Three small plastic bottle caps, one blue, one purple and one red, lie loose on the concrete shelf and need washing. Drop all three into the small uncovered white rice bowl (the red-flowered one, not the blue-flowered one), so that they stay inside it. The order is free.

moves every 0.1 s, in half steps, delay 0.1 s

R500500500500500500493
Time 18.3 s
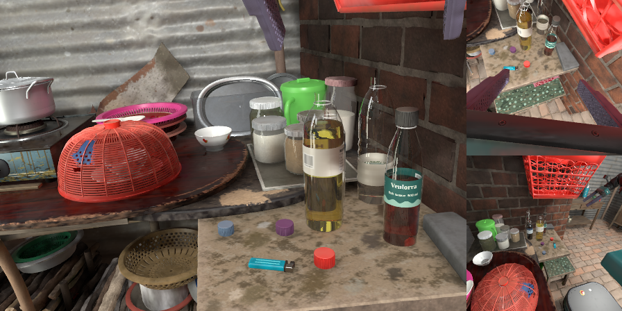C519 R524505338529573562591498459128e481461301

R505508507
R514522518499500503485
R525544537495502504500
R534566553493506505490
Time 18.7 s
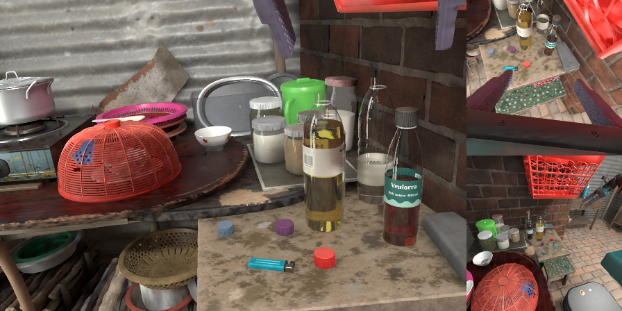C519 R526508340529574561591499458113e482462303

R536578563493508505500
R533582567493510505492
R526582567493512505500
R522582569493512505493
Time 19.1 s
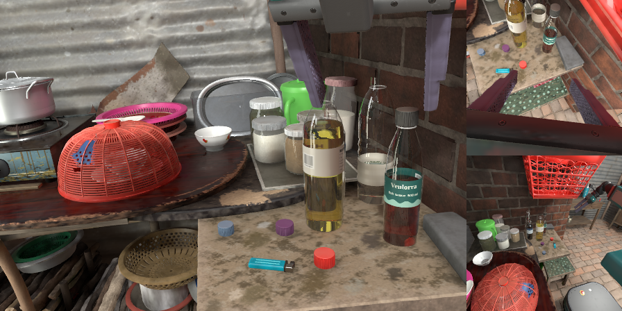C519 R533525354529578555588500453098e488473316

R518584568493512505500
R514584568495512504493
R507584568495512504500
R504584569495514504492
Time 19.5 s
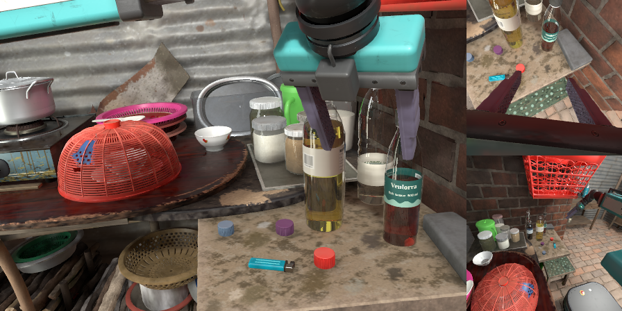C519 R537543369531581549584501445085e490485331

R499584569494514502500
R494584567494516502493
R491584564495516504500
R486586563495516504492
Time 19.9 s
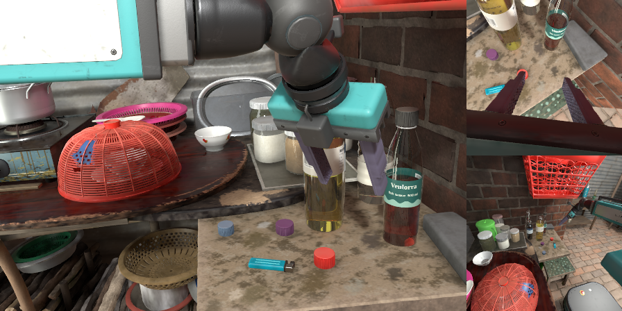C519 R536561383534584542577501436070e489499347

R482586565495516504500
R480586564496516501500
R482582554496516501500
R484574541497514503500
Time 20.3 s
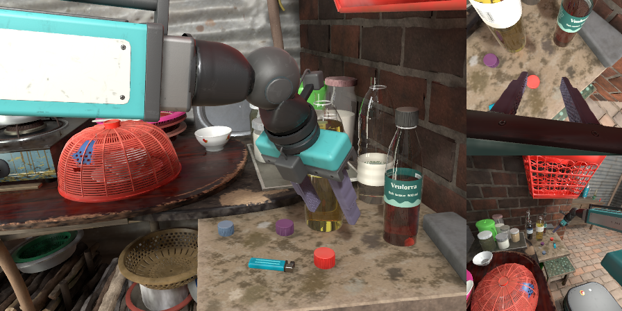C519 R533580397537586535569500428062e485513362

R489558528497512503500
R494542513499508503500
R500526504498504501500
R500510500500502500500
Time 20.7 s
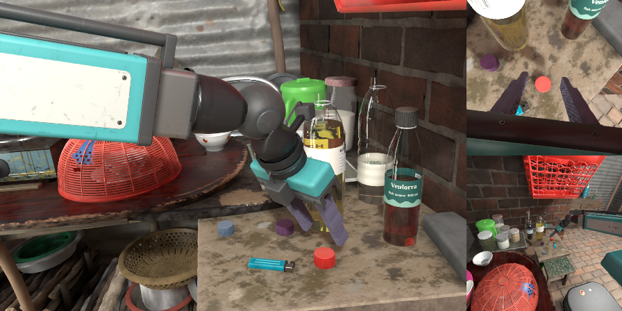C519 R531591402538587531563500423062e482523371

hold
hold
R500502500
R500516500
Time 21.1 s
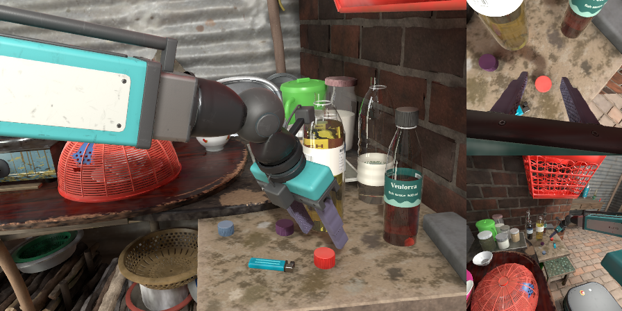C519 R531592402538587531563500422062e482524371

R502532499
R502538499
R502538499500500500470
R500530500
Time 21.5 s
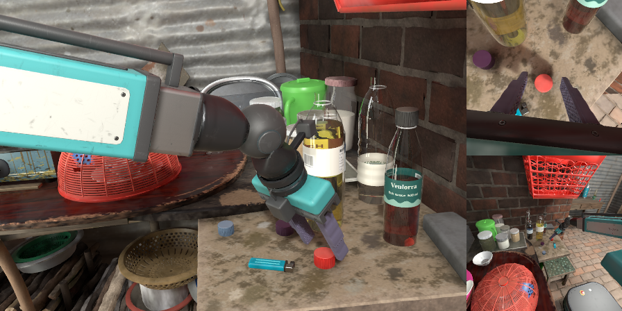C519 R531598402538587531563500422062e482528371

R500520500
R500510500
hold
hold
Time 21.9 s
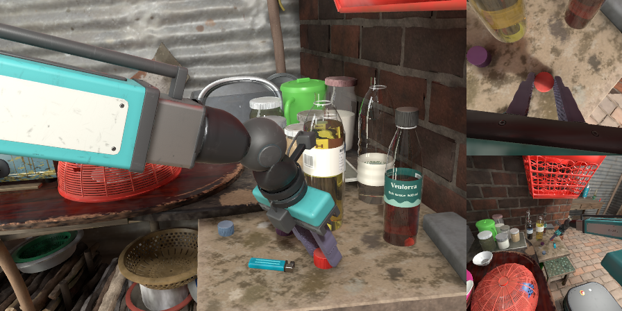C519 R531602402538587531563500422036e483532371

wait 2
R500496500
R500486500e501484502
R500468500e500468500
R500454500e501454502
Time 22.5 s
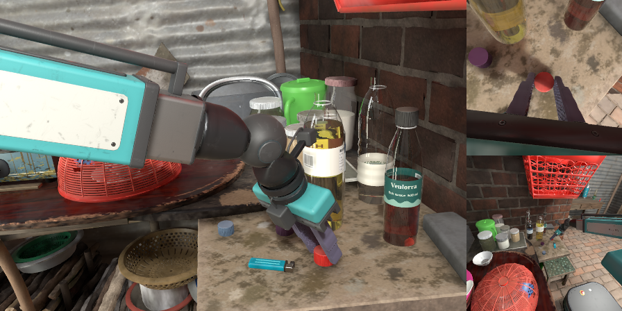C519 R531600402538587531563500422036e483531371

R500452500e501452502
R500454500e501454502
R500462500e500460500
R500462500e500460500
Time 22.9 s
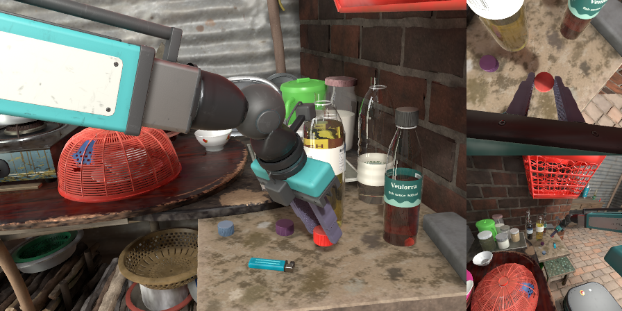C519 R531590402538587531563500422036e483521371

R500456500e500456500
R500460500e500458500
R500468500e501466502
R500480500e500478500
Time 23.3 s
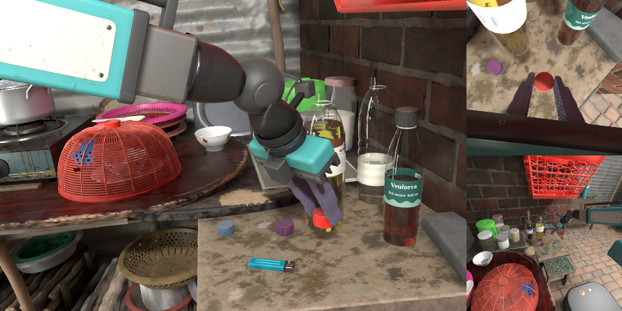C519 R531581402538587531563500422036e483512371

hold
hold
hold
hold
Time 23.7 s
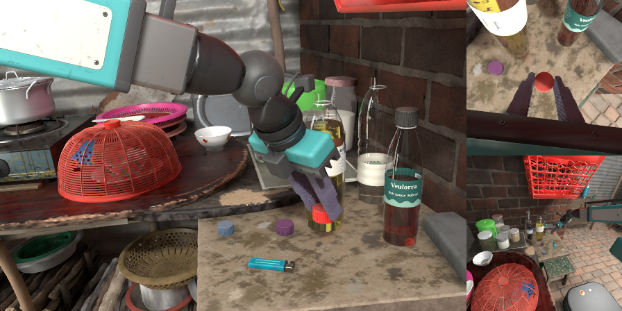C519 R531580402538587531563500422036e483510371

hold
R487496522500496500500
R471494548500492500500
R456490575500490500500
R447488594500486500500
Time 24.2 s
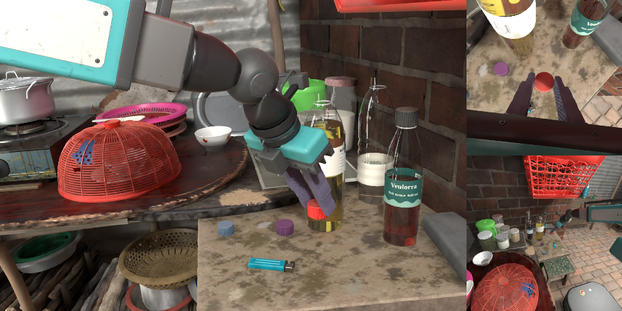C519 R528579406537587532565500424036e481509374

R443488602503484501500
R444488604503484501500
R449486606503484501500
R452486609502482499500
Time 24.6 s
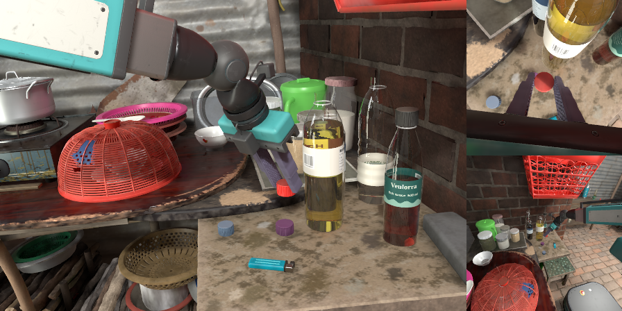C519 R517577427534587535572500431036e473507389

R457488609502482499500
R459488609503484501500
R461488610504484500500
R464486611504484499500
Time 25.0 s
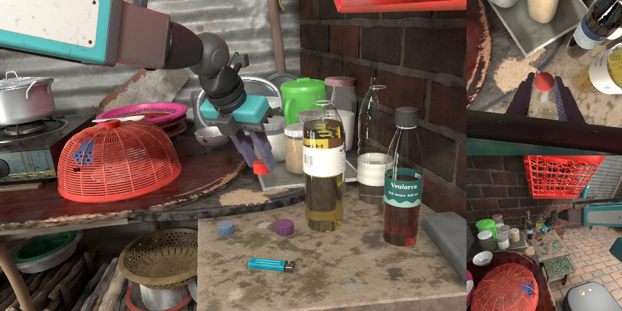C519 R507574450530587540580500440036e469506406

R465486613504484499500
R465486613502484499500
R464488611503484501500
R466488610504484500500
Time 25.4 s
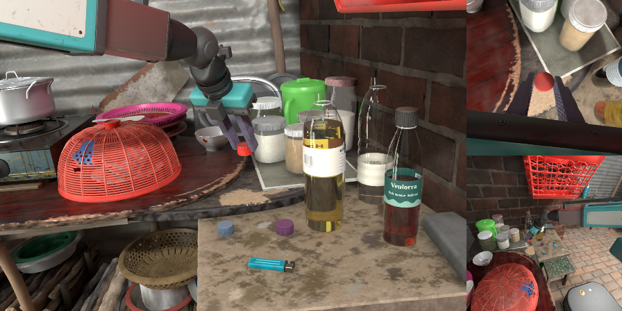C519 R499571474526586544586500450036e466504425

R466488610504484499500
R466488610504484499500
R465488613504484499500
R465490613504484499500
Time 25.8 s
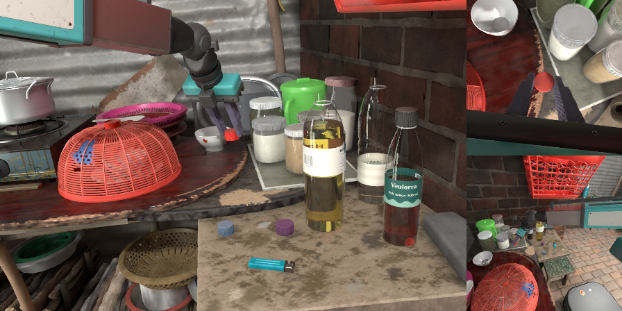C519 R492569497521585548592500460036e463503444

R465490613504484499500
R466492610504486500500
R466496610504486500500
R466500610504486499500
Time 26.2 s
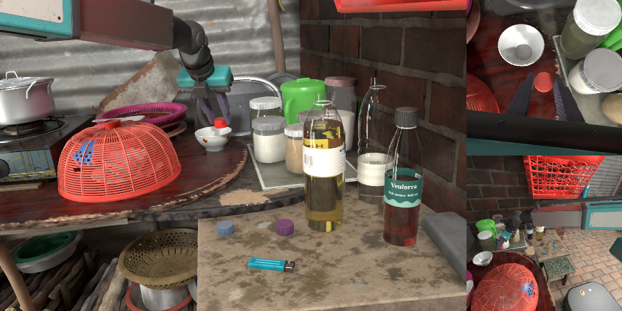C519 R485567521516584552596500470036e461503464

R468506600504486499500
R473510586504488499500
R482512563504492500500
R484510543503494501500
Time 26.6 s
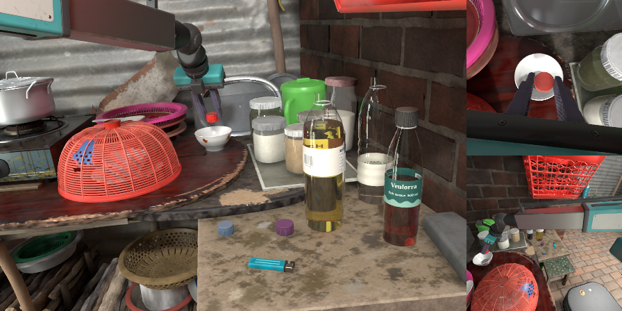C519 R478568542511583555598500480036e459505482

R493506520502496499500
R498502507
hold
hold
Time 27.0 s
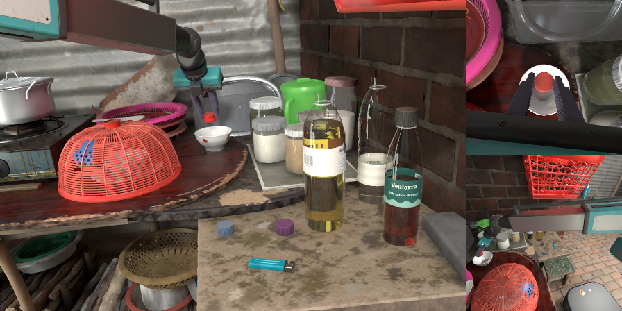C519 R476570548510582556599500483036e458507487

R501518497
R503538497
R505554496
R505558496500502500500
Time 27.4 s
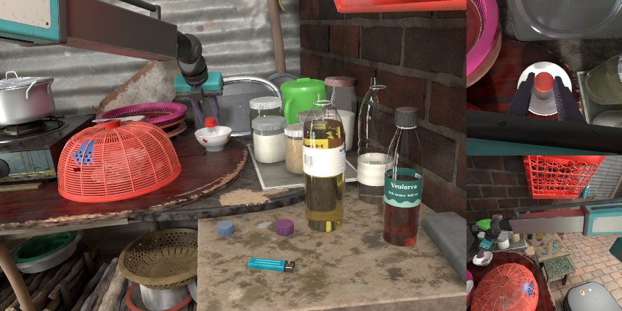C519 R476575548510582556598500483036e459510487

R505554496
R505548496500500500510
R503534497500500500507
R501524497
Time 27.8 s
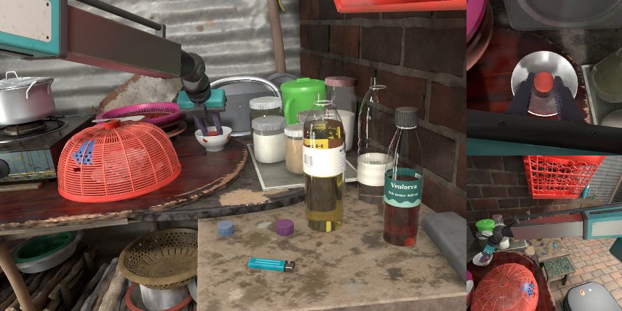C519 R477586547510582556598500482036e459520486

hold
R500502500
hold
R500500500
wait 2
R500464500
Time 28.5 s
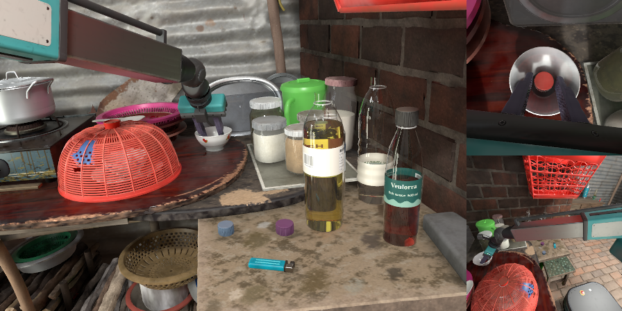C519 R477588547510582556598500482043e459523486

R502430495
R507424469498504501500
R513444441498508501519
R520468413498512501500
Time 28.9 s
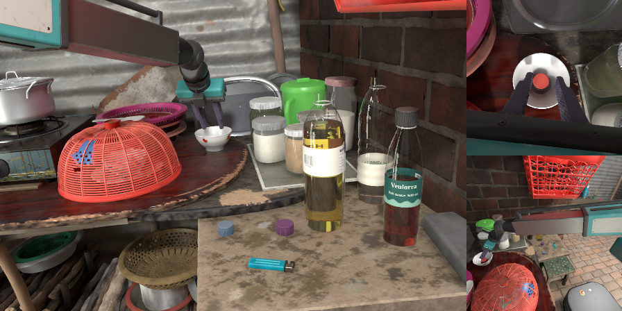C519 R478576543511582556598500480043e460513484

R523488394496512501500
R525500387496514501500
R523506388496514501500
R525510387496514501500
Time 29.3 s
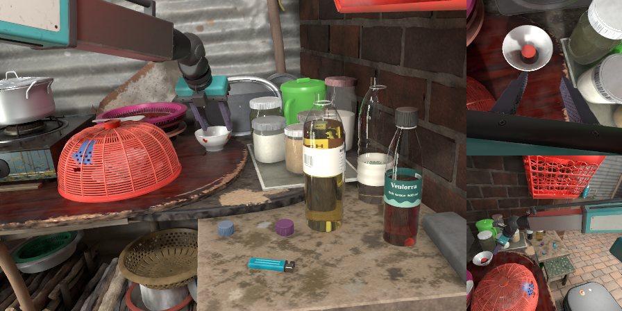C519 R483573521516583553596501471062e460509465

R525512387496514501500
R527514388496514501500
R528514390496514501500
R527514388496514501500
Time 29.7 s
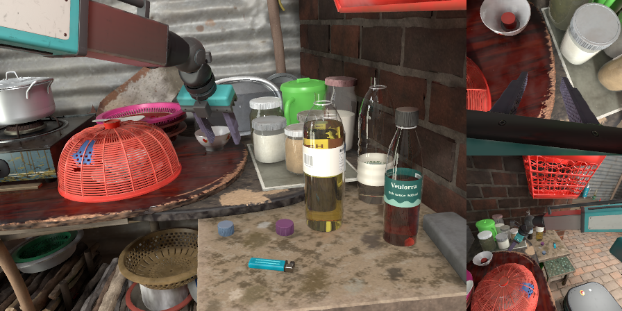C519 R488576497520585550592501461062e461509445

R527514388496514501500
R525514389496514501500
R523516388496514501500
R520516387496516501500
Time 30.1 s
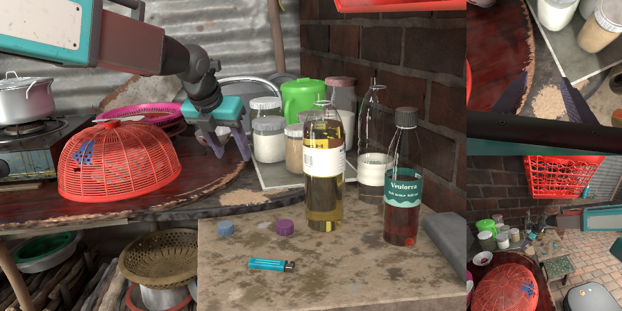C519 R494579473524586546588502452062e462511426

R520516387497516499500
R525518389496516500500
R536518394496516501500
R555520403496514501500
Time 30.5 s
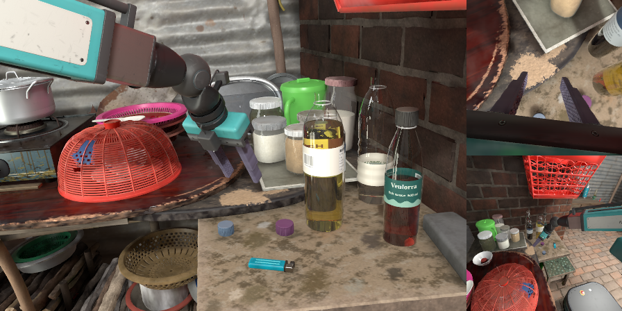C519 R499582450528587541582501442062e462512407

R570522415496514500500
R572526437497510499500
R565528457499506498500
R544530476
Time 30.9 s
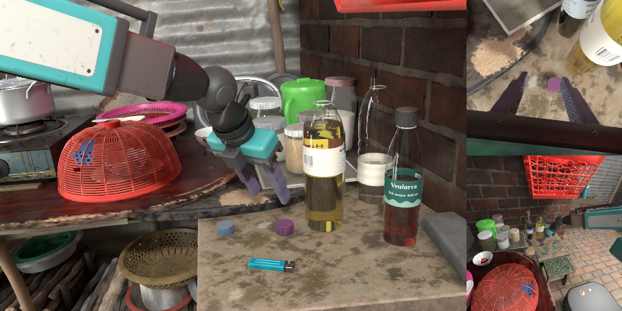C519 R513587434531587538577501436062e471516394

R523528487
R507516497
R502504499
R500500500500498500500
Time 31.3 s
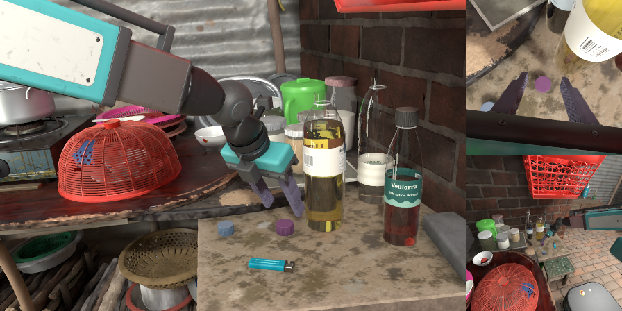C519 R517592431532587538576500435062e476521392

hold
R500500500500500500500
hold
hold
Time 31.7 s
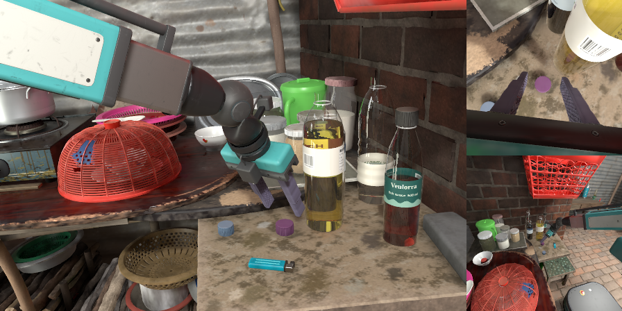C519 R517592431532587538577500436062e476521392

R500516500
R500532500
R500540500
R502538499500500500470
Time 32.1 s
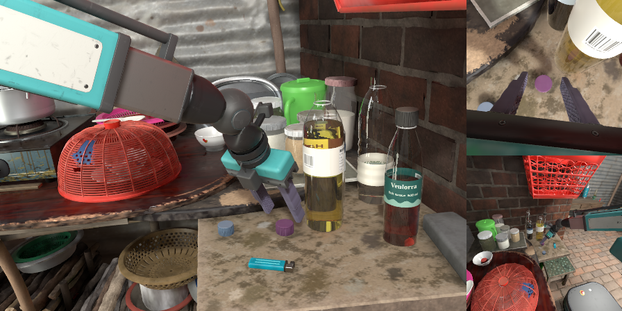C519 R517596431532587538577500436062e476524392

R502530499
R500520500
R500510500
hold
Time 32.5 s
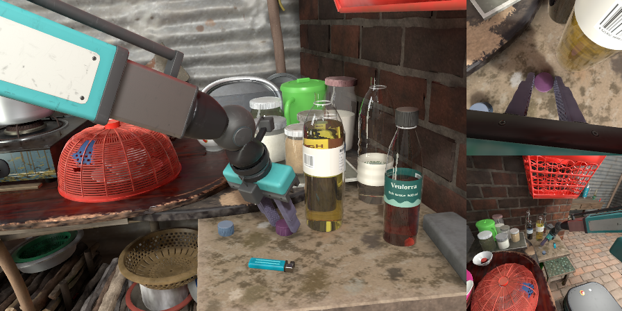C519 R517602431532587538577500436035e477529392

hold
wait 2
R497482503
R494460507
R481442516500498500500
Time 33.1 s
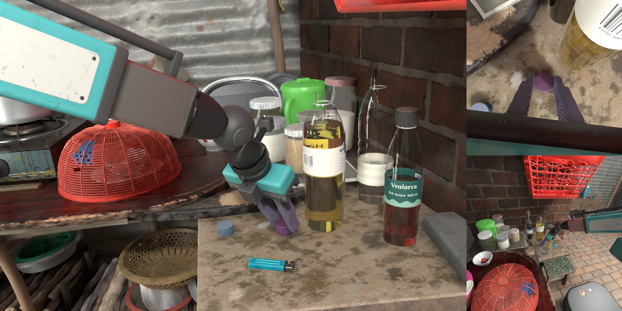C519 R517601431532587538577500436035e476528392

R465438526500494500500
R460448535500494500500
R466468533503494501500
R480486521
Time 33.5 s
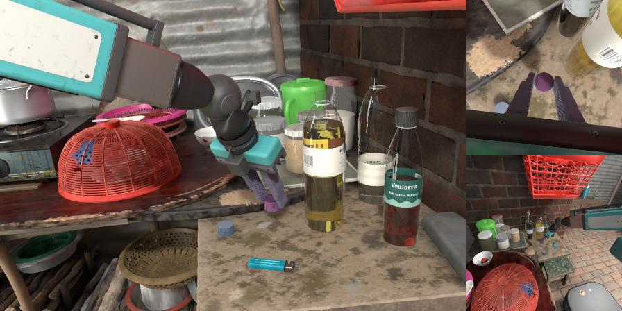C519 R511589436531587538578500438036e471518396

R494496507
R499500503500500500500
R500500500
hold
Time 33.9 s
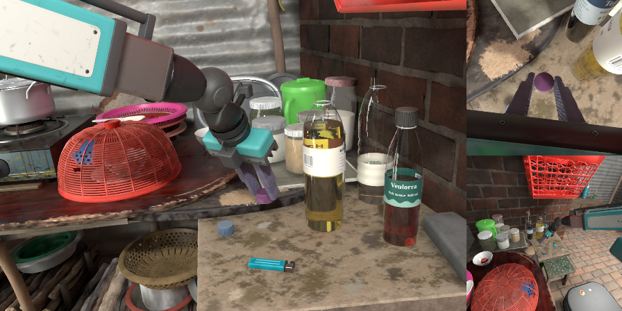C519 R509587439530587540579501439036e470517397

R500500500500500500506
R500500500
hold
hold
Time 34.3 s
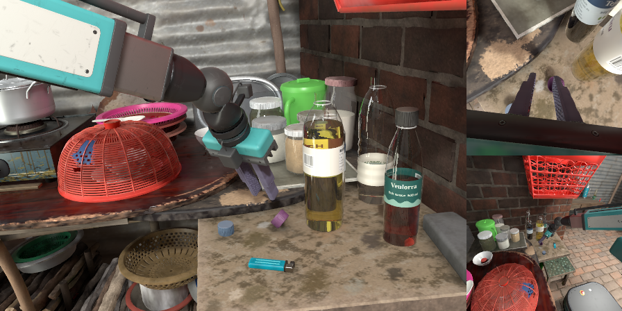C519 R508587439530587540579501439032e469516397

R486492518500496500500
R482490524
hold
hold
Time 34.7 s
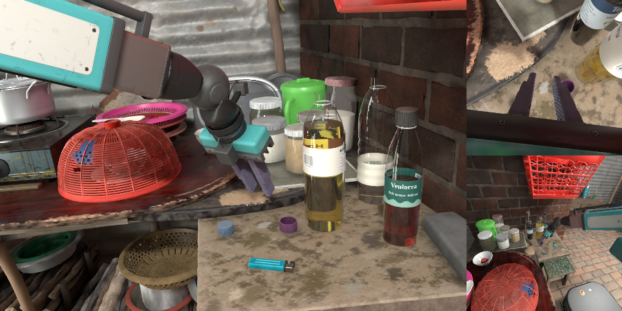C519 R506586442529587540580501440032e468516399

hold
R515508488500502500518
R531516475500504500500
R544524465500506500500
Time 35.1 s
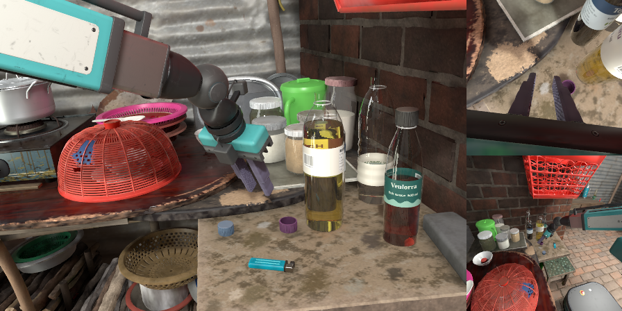C519 R507586441530587540580500440032e469516399

R549528461500508500500
R543522468499506498500
R532514479499504498500
R517506489
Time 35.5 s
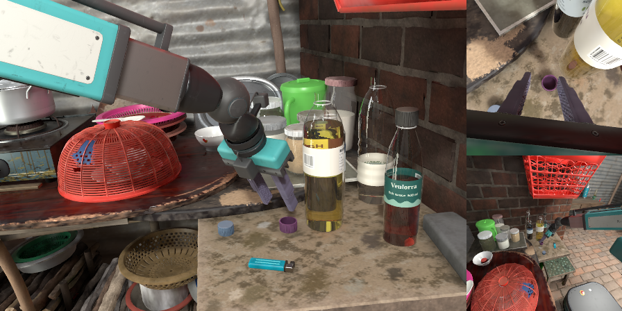C519 R517592434531587539577500437050e476521394

hold
hold
hold
R500516500
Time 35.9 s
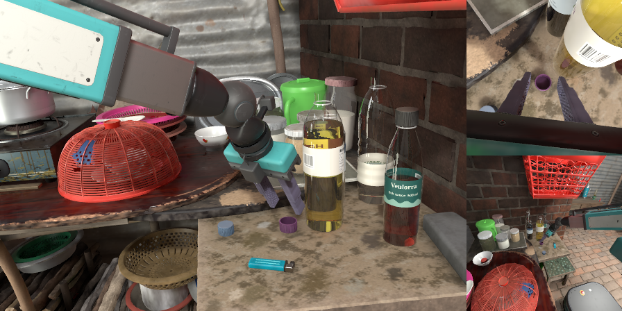C519 R519592432532587538577500436050e477521393

R500532500
R500540500
R500538500500500500480
R500530500
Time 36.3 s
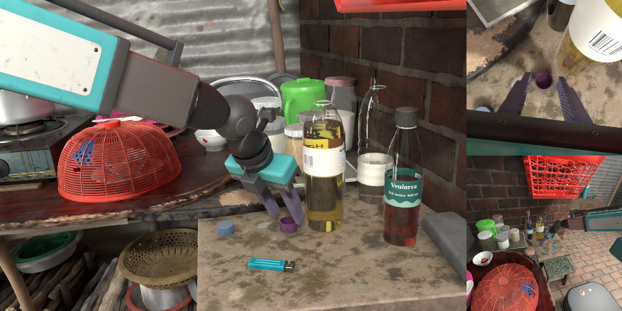C519 R519599433532587538577500436050e478526393

R500522500
hold
hold
hold
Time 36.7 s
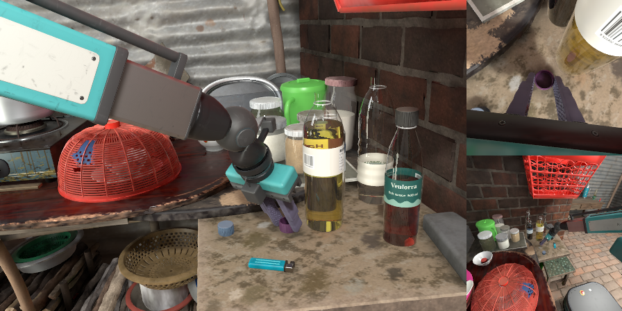C519 R519603433532587538577500436035e478530393

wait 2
R499480503
R494458507
R478440520500496500500
R462438530500494500500
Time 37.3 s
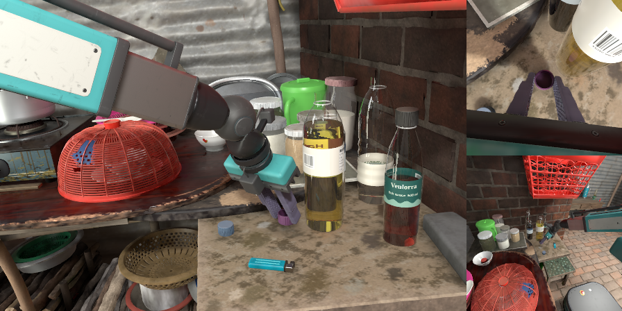C519 R518597434532587538577500436035e477526394

R458450536502494499500
R464470535503496501500
R479486523501496502500
hold
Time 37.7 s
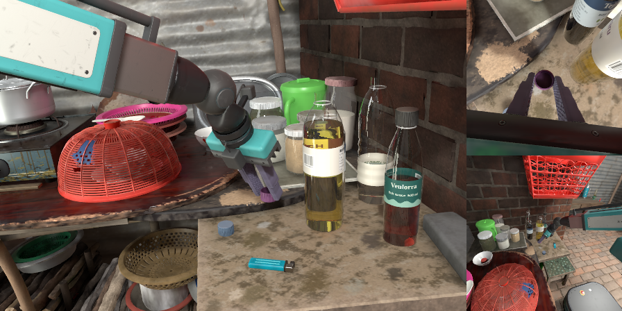C519 R510588441530586540579500439035e471518398

hold
hold
R484492519502498499500
R467484543502494499500
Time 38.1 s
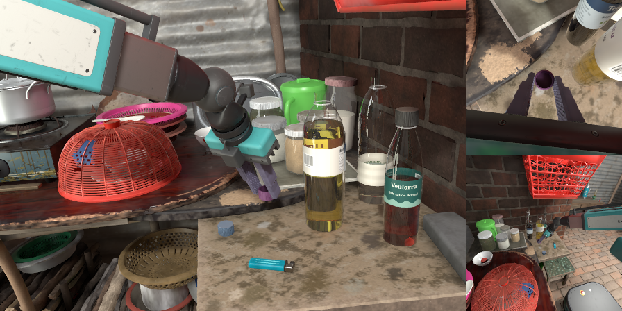C519 R509587441530587540580501440035e471517399

R459476572500490500500
R459470593502486499500
R466468606503486501500
R474468609504486500500
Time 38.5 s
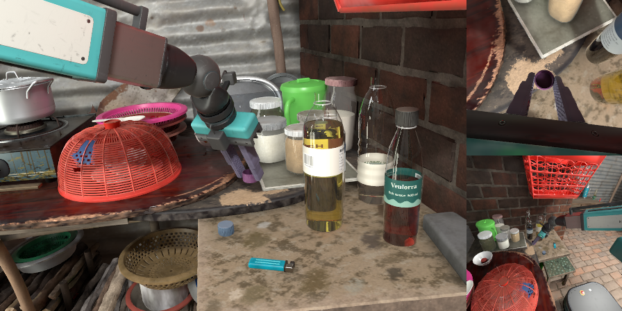C519 R501582457527586543584500446035e466513409

R476470610504486499500
R476474610504486499500
R475474611502486499500
R473476612502486499500
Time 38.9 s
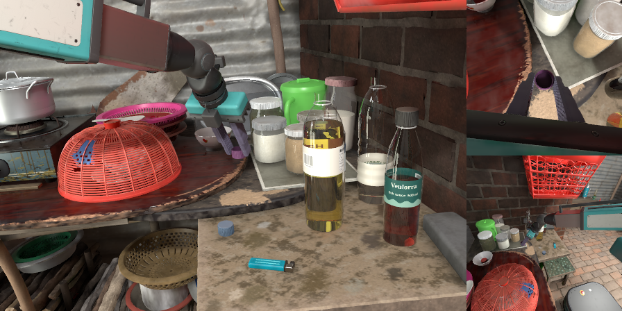C519 R496576481523585547589501455035e464509427

R472476610504486499500
R472478610504486500500
R472478610504486500500
R472480610504486499500
